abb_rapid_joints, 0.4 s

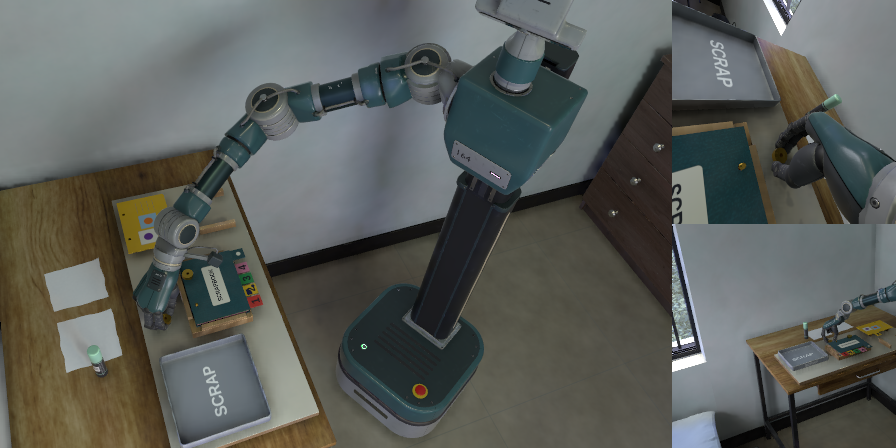R joints 57 48 -80 53 94 -30 -21, 655 -354 784, -1 0 -100, 96 29 0, 19, tips 15 29 124, 24 63 125, 7 62 126, -10 43 56, -22 41 51. Torso joints 744. Base. Camera 1039 298 2010, -54 -35 -77, -64 76 10
MoveAbsJ [57.4,47.8,-79.8,53.3,94.3,-30.1,-20.9], vmax, fine, tool0;
g_MoveTo 18.6;
Set_thumb [15.5,29.0,124.0];
Set_index [23.8,62.8,125.4];
Set_middle [6.7,62.4,125.5];
Set_ring [-10.0,43.1,55.6];
Set_little [-21.8,41.3,50.7];
Set_torso [743.7];
Set_base [0.0,0.0,0.0];

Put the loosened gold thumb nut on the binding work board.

MoveAbsJ [57.3,47.9,-79.7,53.4,94.2,-30.1,-20.9], vmax, fine, tool0;
Set_thumb [15.5,28.0,124.1];
Set_index [23.9,63.8,125.4];
Set_middle [6.7,63.5,125.5];
Set_ring [-10.2,43.4,55.4];
Set_little [-21.4,41.3,50.7];
Set_base [-0.1,0.1,0.0];
